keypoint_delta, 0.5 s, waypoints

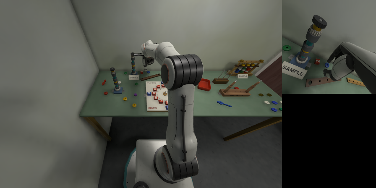R 46 538 778, 1 100 5, 10 -5 99, 19, tips 21 38 177, 22 95 178, 9 62 106, -14 57 94, -31 56 85. Base. Head 0 50. Camera 1410, 0 77 64, 100 0 0

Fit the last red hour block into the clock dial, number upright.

R469523529505500500477498507t500500500i500500500m500500500r500500500l501500500 B500500500 E501500
